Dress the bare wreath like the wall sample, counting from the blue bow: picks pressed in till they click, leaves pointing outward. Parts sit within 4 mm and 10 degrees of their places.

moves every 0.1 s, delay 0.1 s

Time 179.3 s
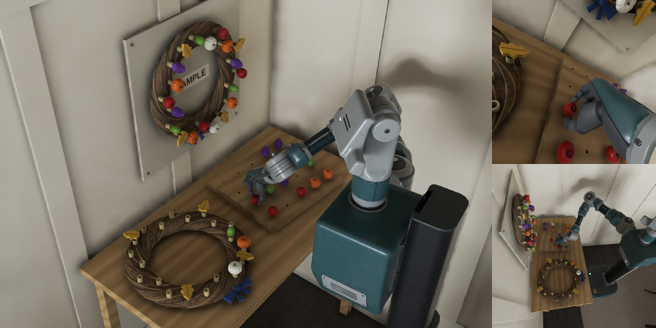C539 R508814597498600503448496585021t515521624i515571626m506544574r490540566l478539560e594729592

Rt500504500
Rt500501500i500496499
Rt501505499i501492498m500500498r500501498l501500498
R500501499t500505499m500500497r500500497
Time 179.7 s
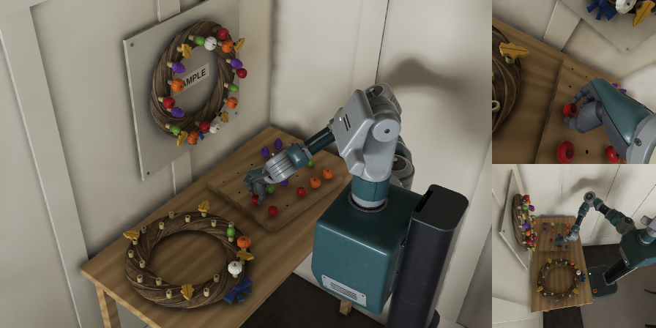C539 R508814597497600503448496585017t515524625i515568626m506544574r490540566l478539560e594729592

Rt501508498i501492498m500500497l501500497
Rm500500497r500500497
Rm500500497r500500497l500500497
Rt500507499m500500497
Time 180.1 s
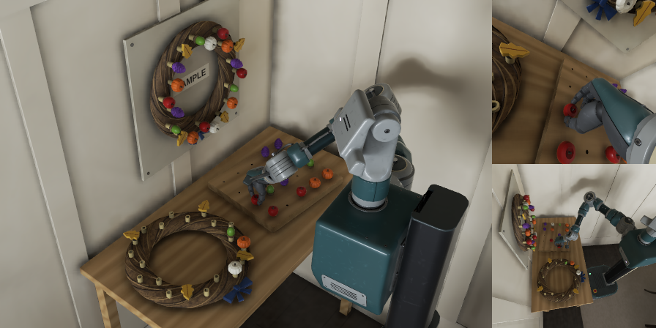C539 R507814597497600503448496585016t515524624i515567625m506544571r491540563l479539557e594729592

R500496499m500500497r500500497l500500498
R500489498
R500477498m500500498r499501498l500501498
R499464498
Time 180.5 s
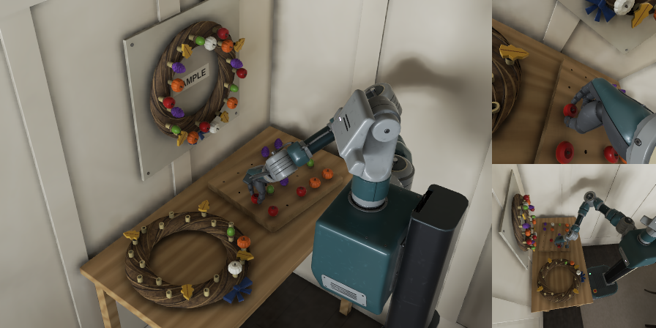C539 R507812597498600504448496585016t515524624i515566625m507544567r491540560l479539555e595728592

R495457493
R489459483r500502499l500501499e496481500
R481468470
R472479459
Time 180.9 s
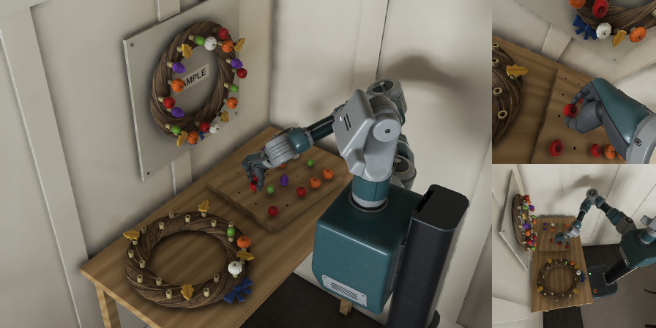C539 R506796594497600503448496585016t515524624i515566625m507544566r490541558l478540553e597723591

R469489453
R469495452e448492498
R475500460
R482505472
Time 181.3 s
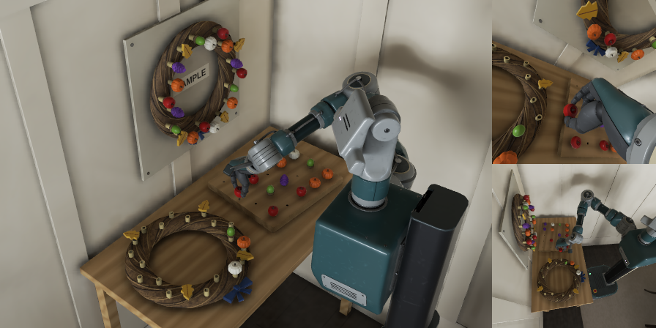C539 R493790576497600503448496585016t515524624i515566625m507544566r490542558l478541552e578719592

R490509484
R496509493
R500507497
R501505499
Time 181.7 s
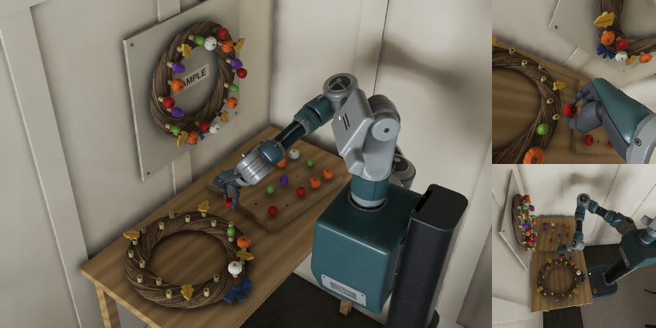C539 R487792568497600503448496585016t515524624i515566625m507544566r490542558l478541552e568721590

hold
hold
hold
R501511499501500499500
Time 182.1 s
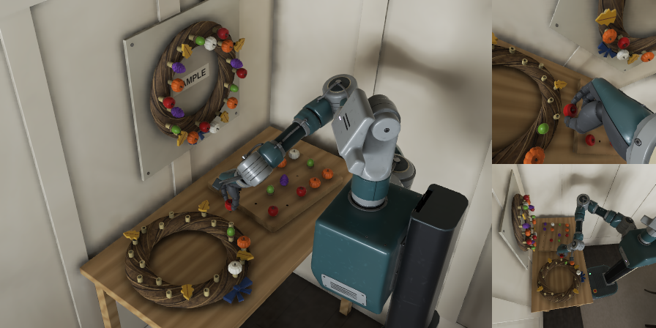C539 R488793568497600503448496585016t515524624i515566625m507544566r490542558l478541552e568721590

R502521500
R502525500e496507499
R501521499e498506500
R501516499e499506500
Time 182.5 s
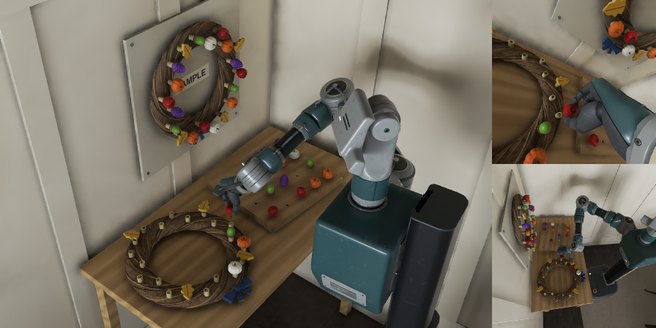C539 R488800568498600504448496585016t515524624i515566625m507544566r490542558l478541552e566724590

R501513499e499504500
R501510499e499502499
R501508499e501503500
R500504499
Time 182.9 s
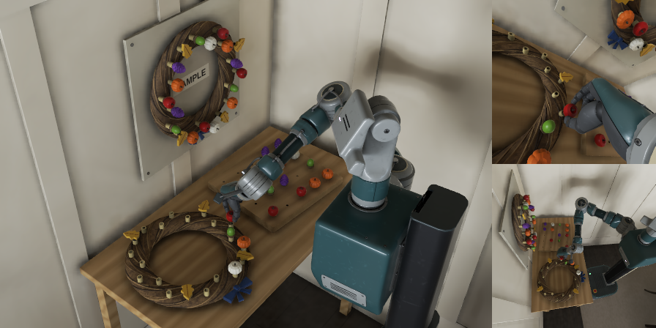C539 R488806568498600504448496585016t515524624i515566625m507544566r490542558l478541552e565727590

hold
hold
Rt501508498i500494499
Rt501506499i500495499
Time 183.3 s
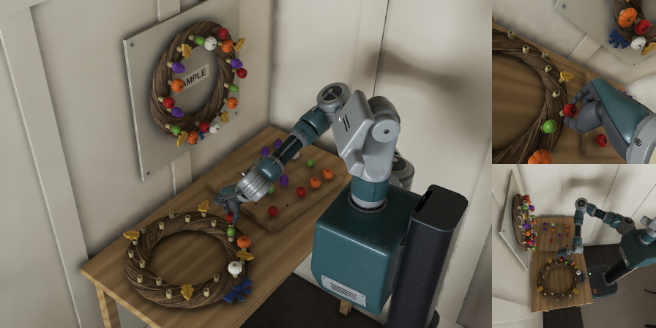C539 R488807568498600504448496585016t515524624i515566625m507544566r490542558l478541552e565728590

R500503499t500502500i500498500
R500505499t500499500i501500500
R501505499t500498500i501501500
R501504498t500498500i501502500
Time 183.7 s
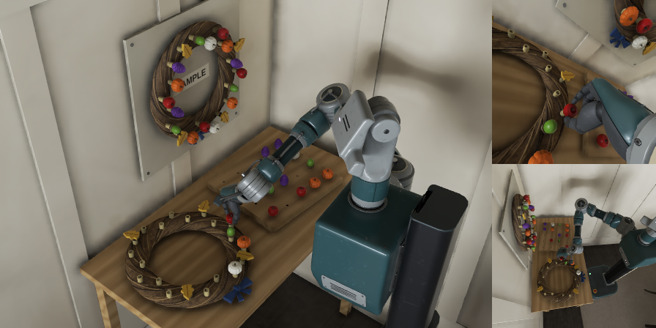C539 R488808568498600504448496585018t515523625i515568626m507544566r490542558l478541552e565728590

R501502498t500497500i500502500
R500499498t500495500i500506500m500500501r500499501l500500501
R501493498t500495500i499508500m500500505r500500502
R502488496m500500506r500500502l501497503
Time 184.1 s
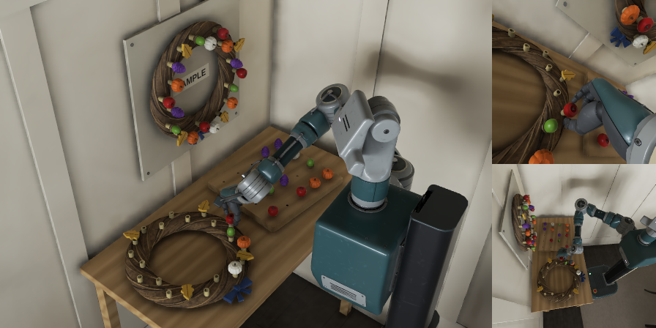C539 R488808568498600504448496585024t515519625i516572626m507544566r490542558l478541553e565728590

R504486492i500503500m500500506r500497504l501498504
R506487489r500497504
R508493487m500500502r500498504
R508499487l500500502
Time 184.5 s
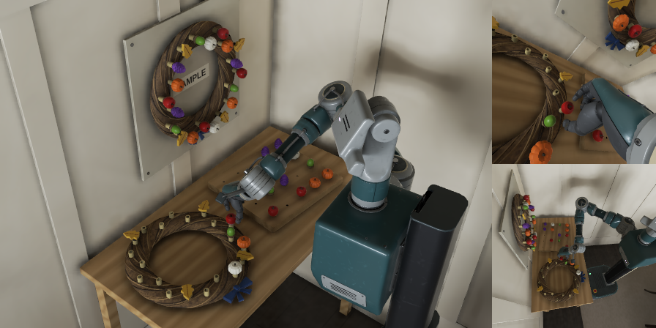C539 R490802565498600504448495585029t515516625i515577626m507544573r490539563l479539557e566726590

R506505490m500500501e497499499
R503508494r500501501l500500502
R501510497r500501501
R501510499r500501501
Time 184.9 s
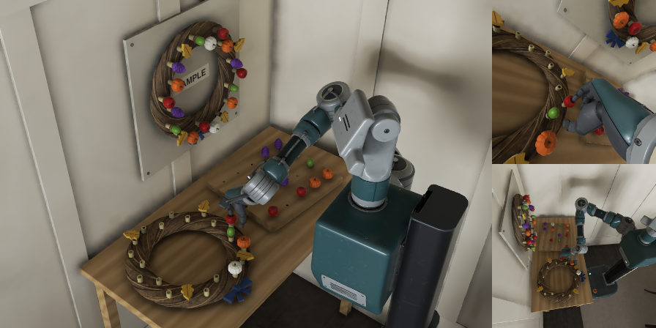C539 R492804562498600504448495585029t515516625i515577626m506544574r490540565l478539559e565727590

R501511499
R501512499r500500501
Ri500501500
hold
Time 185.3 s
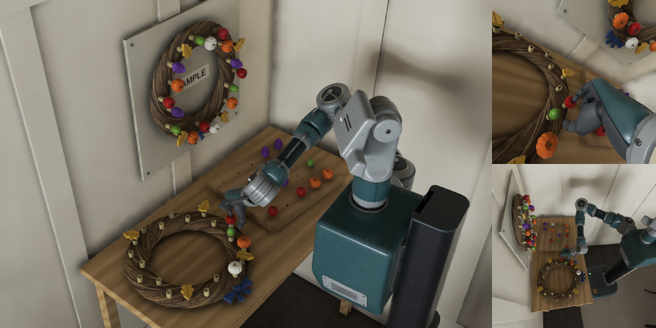C539 R492805562496600506448493585028t515516625i515576625m506544574r490540566l478539559e564728590

hold
R501499498t500503500i500499501
R501488500t500513498i501490499m500500498r500500498l501500499
R505483508t502523495i503478496m500500497r500500497l501500497
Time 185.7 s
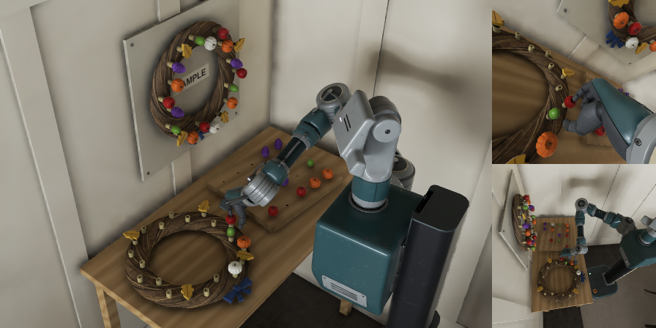C539 R492804562497600505448495585027t515518625i515576625m507544574r490540566l478539559e564728590

R512483516t500499500i500501500m500500501r499500500l500500501e528484506
R521488529i499509502m500500502r500500502l500500501e542488506
R528492540r500500502e555490505
R533496547
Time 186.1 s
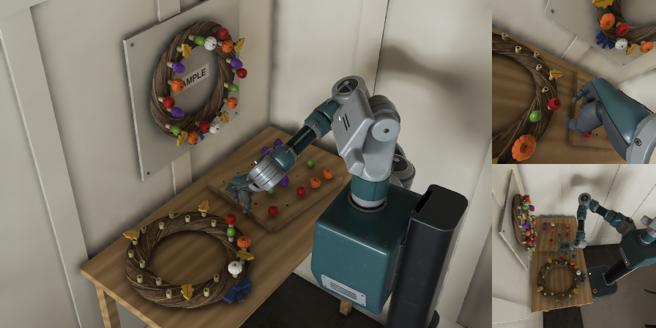C539 R498798572498600504448495585021t515522624i515573625m507544574r490540566l479539559e575723592

R534497549
R534500550
R534501550
R533503551500500501500
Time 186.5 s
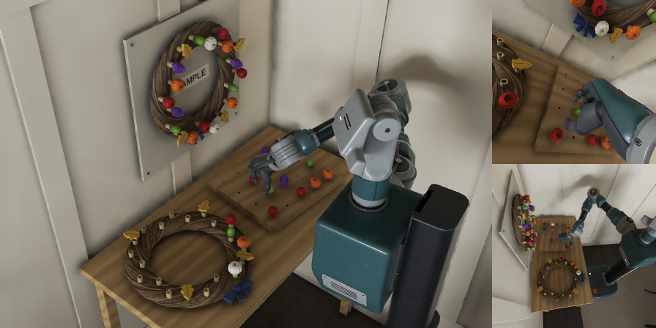C539 R513797593499600504448496585025t515519624i515575626m507544574r490540566l479539559e601723591

R533504550
R531506546
R527508539
R519511527
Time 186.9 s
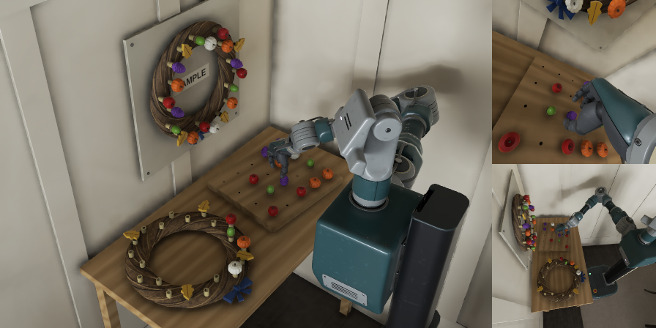C539 R526799614498600504448496585025t515519624i515575626m507544574r490540566l479539559e619726585

R511513515
R504512505
R501509500
R500506498
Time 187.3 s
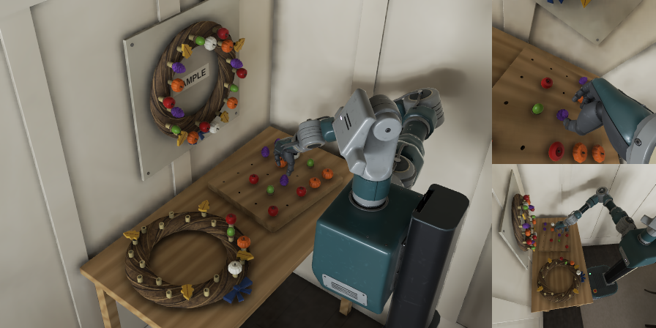C539 R531804620498600504448496585025t515519624i515575626m507544574r490540566l479539559e622727583

R501503499
hold
R500501499
hold
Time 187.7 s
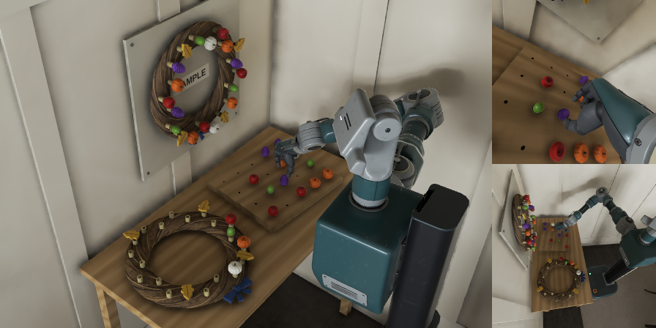C539 R531805620498600504448496585025t515519624i515575626m507544574r490540566l479539559e622727584

hold
R502510498
R503520498
R503523499
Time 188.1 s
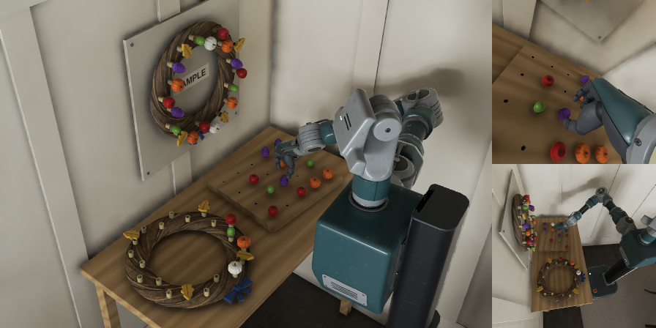C539 R531807620498600504448496585025t515519624i515575626m507544574r490540566l479539559e622727584

R502519500501500501500
R501513499
R501509498
hold
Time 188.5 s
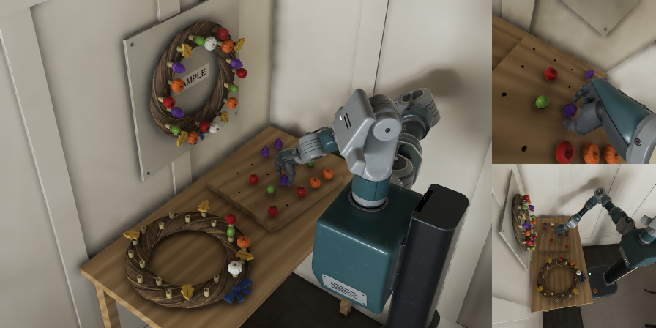C539 R532814620497600504448495585025t515519624i515575626m507544574r490540566l479539559e619728585

R500502499
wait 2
Rt500503500i500497500
Rt500509500i500491500
Rt500505500i500495500
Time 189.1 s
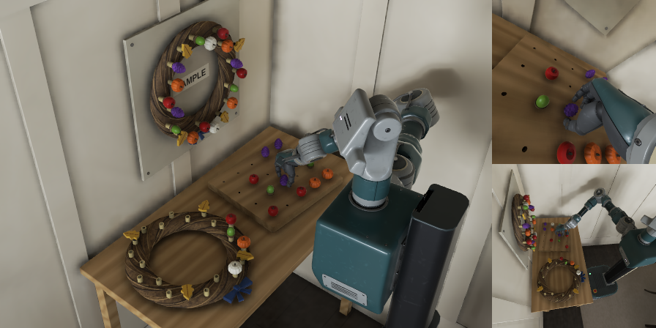C539 R531815620497600504448495585024t515519624i515574626m507544574r490540566l479539559e619728585

Rt500504500i500494500
Rt500504500i500496500
hold
Rt500501500
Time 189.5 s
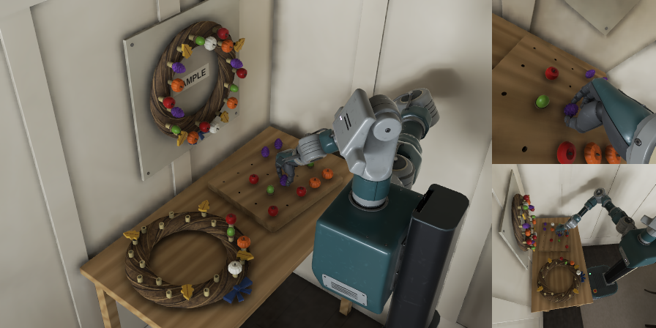C539 R531815620497600504448495585015t515526624i515567626m507544574r490540566l479539559e619728585

Rt501504499i501493498m500500499r500500499l500500499
Rt500505499i501492498m500500497r500500497l500500497
Rt501508498i501491498l501500497
Rt500508498m500500497r500500497
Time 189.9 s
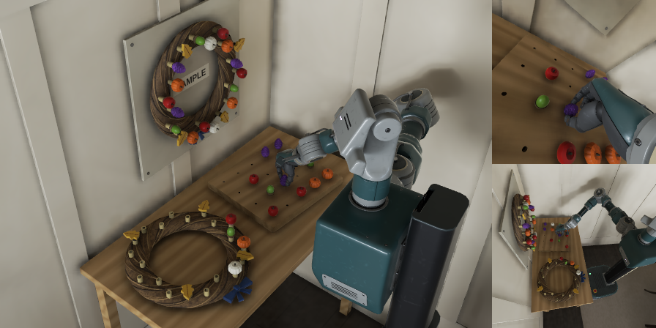C539 R531815620497600504448495585013t515526625i515565625m507544573r490540565l479539558e619728585

Ri500493498m500500497r500500497l501501498
Rm500500497l500500498
R500499498
R500493498m500500497r500501498l500501498
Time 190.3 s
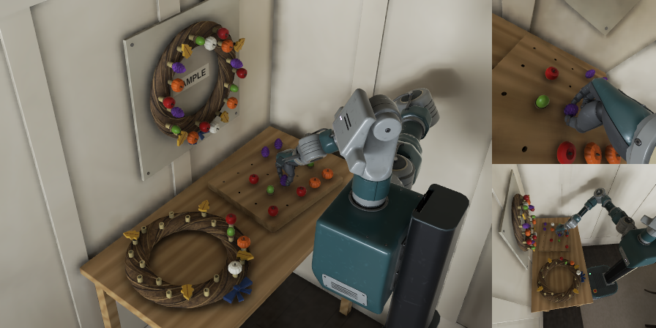C539 R531815620497600504448495585013t515526624i515565625m507544569r490540561l479540555e619728585

R500484499
R499472498
R497462496500501500500m500500498r499501499
R488461488500502500500
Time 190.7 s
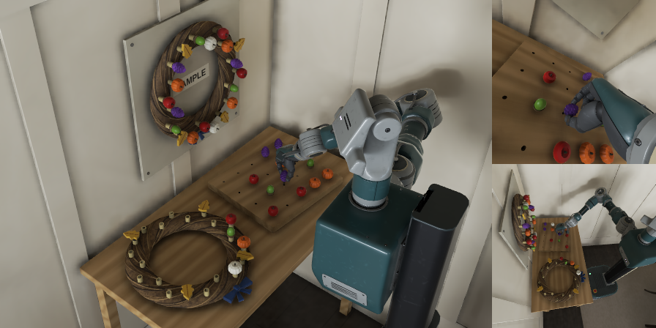C539 R531809620497600505448495585013t515526624i515565625m507544566r490541559l479541553e622728584

R477466478500503499500
R465475468500503499500
R458484462500503499500
R455491459500504500500
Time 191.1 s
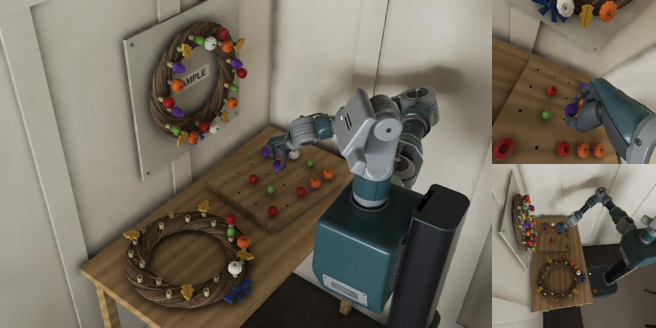C539 R523794612498600504451495587013t515526624i515565625m507544565r490541559l479541553e618726586

R454494458500504500500e444490513
R454496457500504500500e438488510
R454496458500504499500e435492505
R454498458500504499500e435497500
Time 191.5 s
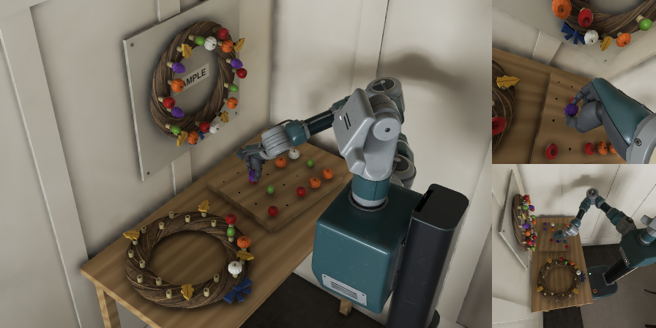C539 R503791595497600505456495590013t515526624i515565625m507544565r490541559l479541553e594723592

R455499458500503500500e437496495
R458501461500503500500
R463503465500503500500
R473505474500502500500
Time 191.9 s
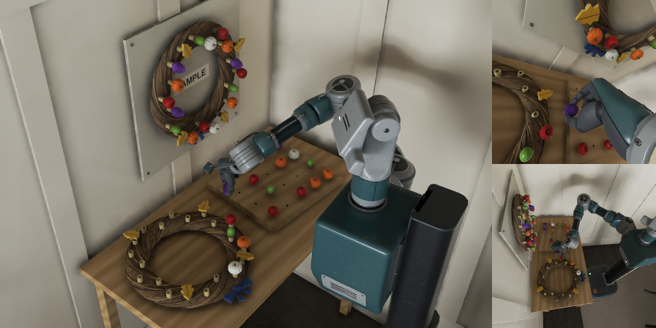C539 R484790578498600504461495592013t515526624i515565625m507544565r490541559l479541553e567722590

R483507483500502500500
R492508492
R498508497
R501506499
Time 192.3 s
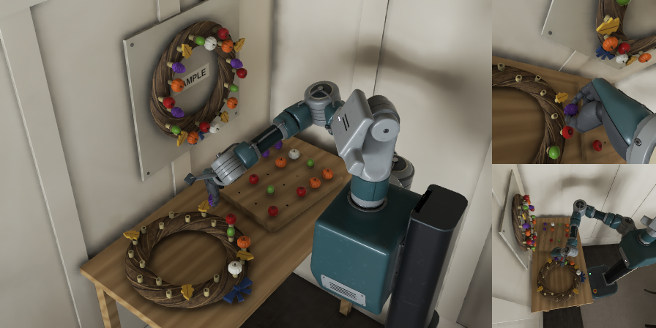C539 R475793570499600504464496593013t515526624i515565625m507544565r490541559l479541553e555725587

R501504499
hold
hold
R500500499
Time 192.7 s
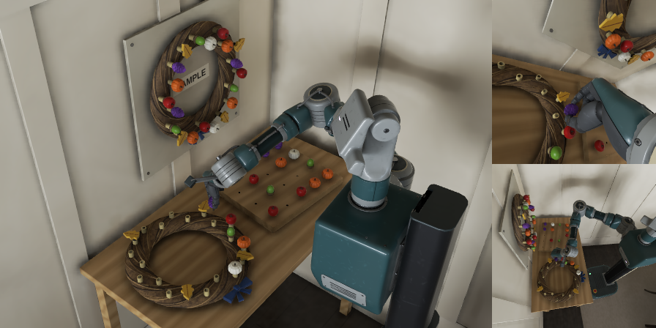C539 R475794570498600504464496593013t515526624i515565625m507544565r490541559l479541553e554726587

hold
R500502499
R500510499e498501500
R500519499e498505499
R500522499e496507498
R500520499
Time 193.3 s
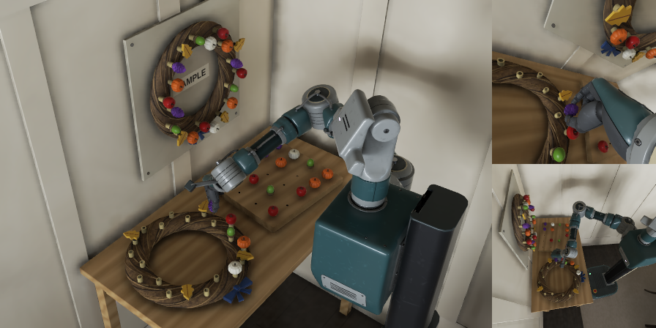C539 R475799570498600504464496593013t515526624i515565625m507544565r490541559l479541553e554727586

R500516499
R501513499
R501509499
R500507499
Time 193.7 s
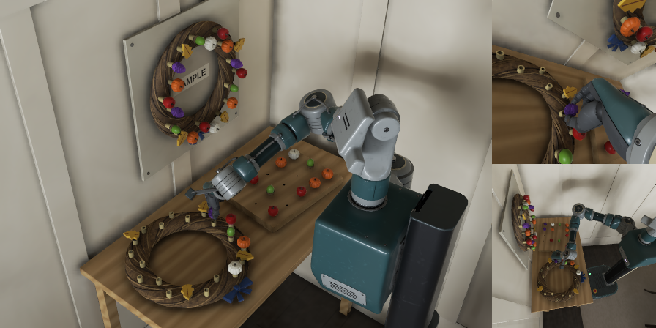C539 R475806570499600504464496593013t515526624i515565625m507544565r490541559l479541553e553730586

hold
R500502498501500500500
hold
hold
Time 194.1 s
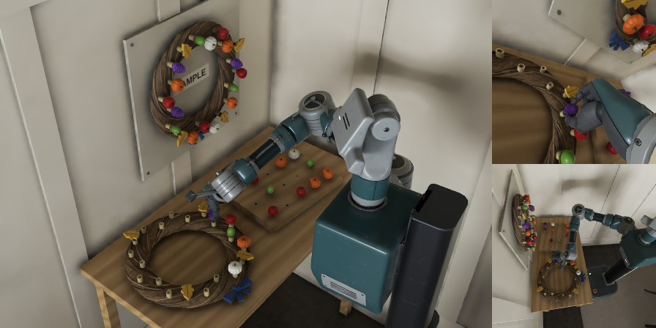C539 R475807570498600505464495593013t515526624i515565625m507544565r490541559l479541553e552731586

R500503499t500505499i501495499r500501499
R500506499t500502500i500498500
R500505499t500499500i500501500r500499500
R500503499t500499500i500501500r500499500
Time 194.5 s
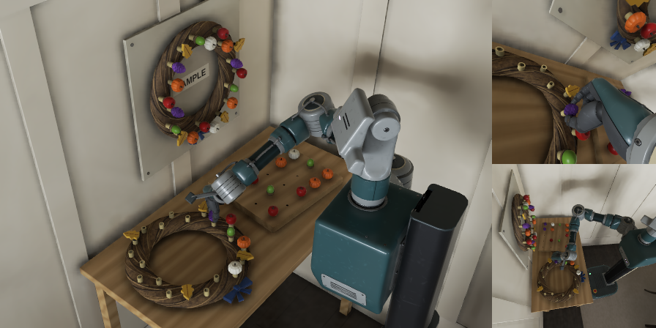C539 R475809570499600505464495593014t515526624i515566626m507544565r490542558l479541553e552732585

R500500499t500498500i500502500
R501498498t500498500i500502500
R501488497t500495500i500506500m500500501r500500501l500500501
R501480496t500495500i500507500m500499505r500500502
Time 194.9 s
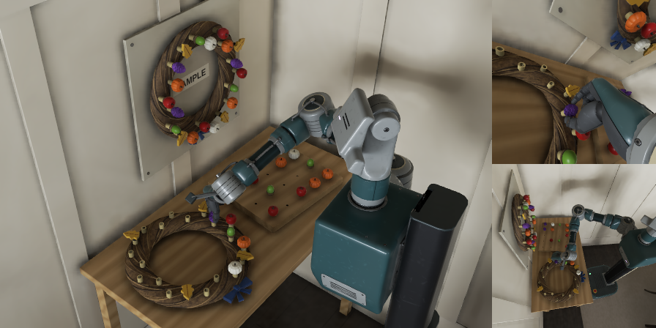C539 R475808570499600505464495593017t515524624i515568626m507544565r490541559l479541553e552732585

R503479493m499500506l500499502e502484502
R505485489m499500506r500500502e501489501
R506492487m500500505r500500502l500500502e501494501
R505499487m500500502r500500502l500500502
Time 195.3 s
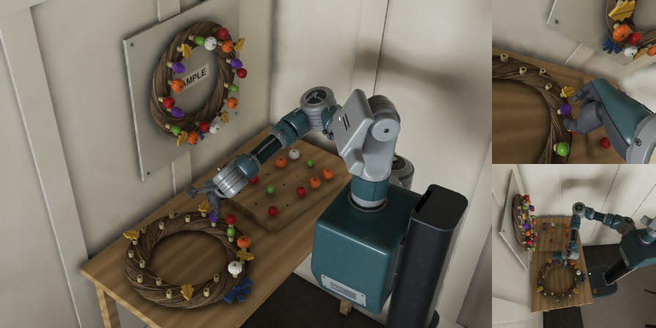C539 R476800567498600505464495593025t514519624i515575626m506544571r490541561l478540555e552728586

R504505490m500500502r500500502
R502508494r500500502l500500502
R501510497r500500502
R500510499r500500502l501500502
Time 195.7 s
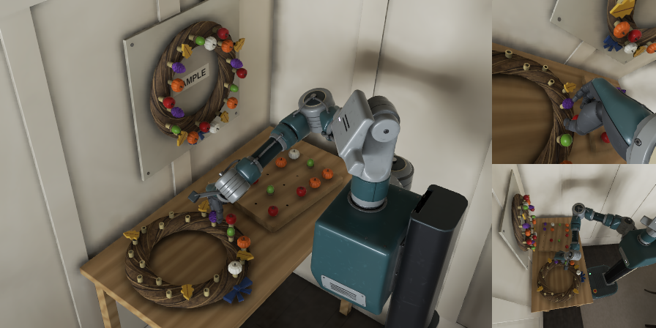C539 R477802564498600505464495593025t514519624i515575626m506543574r490541564l478540557e552729586

R501509499r500500502
R501511498
Rl500499501
hold
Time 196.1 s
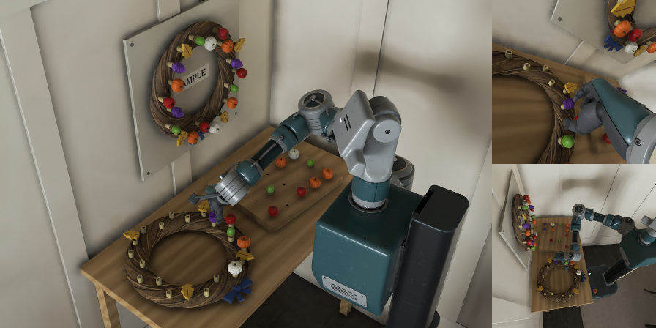C539 R477803564497600506464493593025t514519624i515575625m506543574r490541566l479540559e551730585

hold
R501498499t501495500i501506500
R501488501i501507500
R504482508
R512484516499499500500t500498500i500501500e522485509
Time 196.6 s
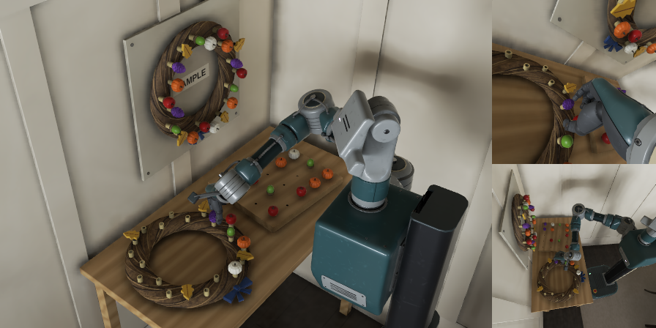C539 R477801565498600506464494593030t515516624i515579625m506543574r490541566l478539560e552729586

R521489529e537487513
R528494540500498500500
R532497548500497500500e556493512
R533499551500497500500e559493509
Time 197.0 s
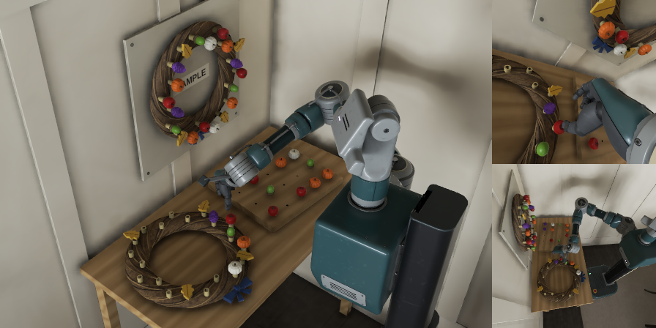C539 R485796576498600505462495592033t515514624i515580625m506543574r490541566l478539560e566725590

R533500551500497501500e557497504
R534501551500497501500e555500500
R534501552500497500500e553501498
R534502552500496500500
